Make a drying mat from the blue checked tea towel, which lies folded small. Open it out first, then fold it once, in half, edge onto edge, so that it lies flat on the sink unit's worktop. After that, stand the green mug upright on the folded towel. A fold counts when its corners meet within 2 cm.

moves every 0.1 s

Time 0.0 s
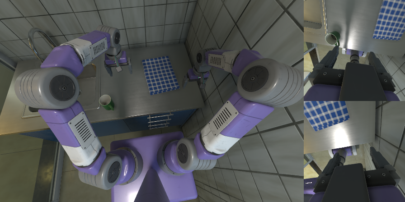C566 R559668352500600500599500515094e568566292 L460650359500600500599500515094e441569290

R500500500500500500494
R492503503500497500500 L494505497500499500500
R480507507500491500493 L484513492500498500500
R468511511500486500500 L474522487500497500500
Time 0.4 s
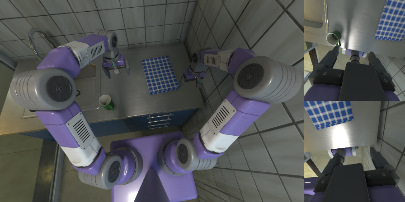C566 R553670354500600500597500524087e566566294 L455654357500600500599500517094e439569289

R460514514500483500500 L467527483500496500500
R457516515500482500493 L464529482500495500500
R458516515500482500500 L464529481500495500500
R458515515500482500493 L465530481500496500500
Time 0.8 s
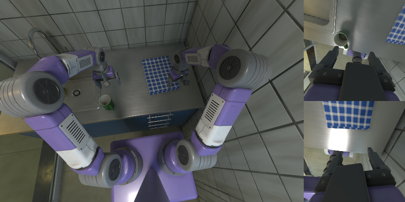C566 R535677360500600499587500550073e560571305 L440667348500600500597500524094e433568285

R458515515501481500500 L465529481500496500500
R458515515501481500493 L468532484500496500500
R458515515500482501500 L473537486500496500500
R458516515500482501493 L483537491
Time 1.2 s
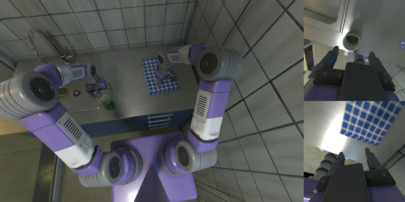C566 R516684367500600499569500572059e550579316 L427682341500600500595500530094e427571286

R458519515500482500500 L493532497
R464527512501485500493 L499522500
R476539508501490500500
R488542505500494500493 L500501499
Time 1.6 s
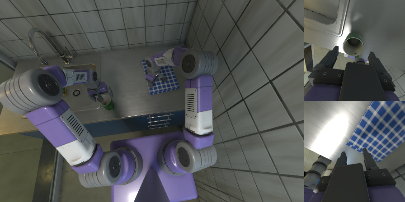C566 R502698371501600500553500585045e540590326 L426689341500600500595500530094e426575291

R496537502
R500524500501500501495
R501510500
hold
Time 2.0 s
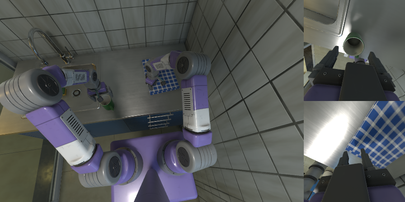C566 R502707371500600500553500585040e537597329 L426689341500600500595500530094e426575291

hold
R500501500 L500502500
R501508500 L499513500500499500500
R502516500 L497525499
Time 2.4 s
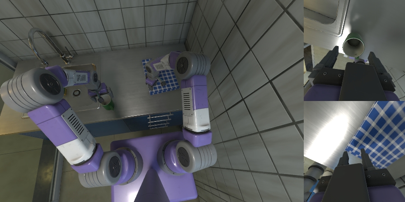C566 R502709372500600500553500585040e537598330 L425693341500600500595500530094e426576292

R502521501 L497531499500499500500
R502521502 L499532500
R502517500 L501530500
R501512500 L500525500500500500493
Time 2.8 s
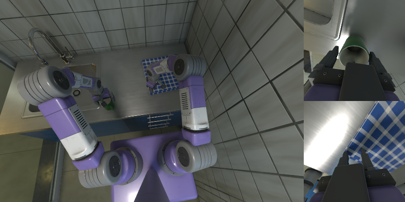C566 R503717372500600500553500585040e536603332 L425707341500600500595500531094e426584300

R500508500 L499515500
R500506500
R500504500 L500500500
R500502500 L501500500500500500493
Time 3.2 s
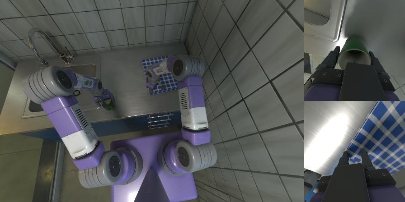C566 R503720372500600500553500585040e535605333 L425709341500600500595500531082e426586302

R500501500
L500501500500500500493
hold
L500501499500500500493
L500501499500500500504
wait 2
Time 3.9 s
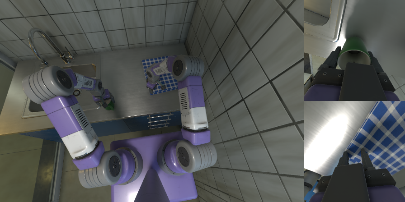C566 R503720372500600500553500585040e535605333 L425709341500600500595500531081e426586302

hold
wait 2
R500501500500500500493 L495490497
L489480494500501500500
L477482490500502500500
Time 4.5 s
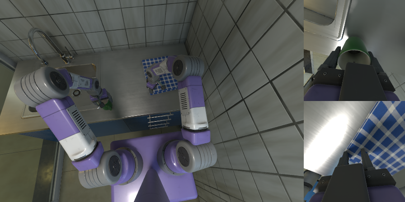C566 R503720372500600500553500585040e535605333 L422704339500600500595500530082e424584299

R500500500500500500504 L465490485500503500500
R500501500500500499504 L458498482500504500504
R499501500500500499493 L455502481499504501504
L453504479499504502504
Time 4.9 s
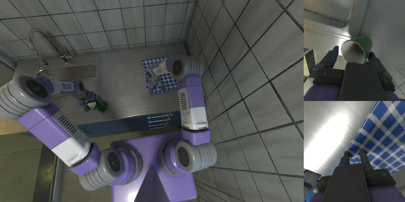C566 R502720372500600500553500585028e534606333 L405701332503600502597497524094e414582290

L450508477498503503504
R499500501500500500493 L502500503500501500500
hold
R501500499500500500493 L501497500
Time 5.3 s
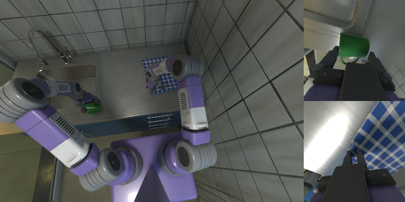C566 R502720372500600500553500585013e534606333 L404701332503600502597496523094e412582288

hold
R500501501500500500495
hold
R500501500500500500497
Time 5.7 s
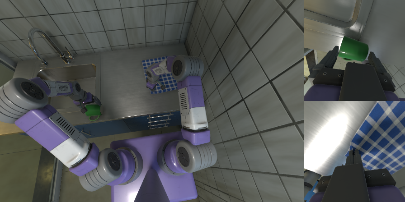C566 R503720372500600500553500585005e535606333 L404701332503600502597496523094e412582288

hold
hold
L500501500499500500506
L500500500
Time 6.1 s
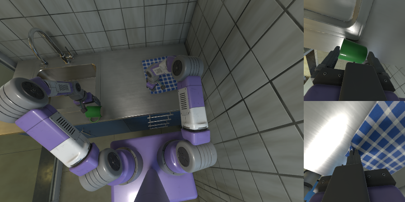C566 R503720372500600500553500585002e535606333 L404701332503600501597497523088e412582288

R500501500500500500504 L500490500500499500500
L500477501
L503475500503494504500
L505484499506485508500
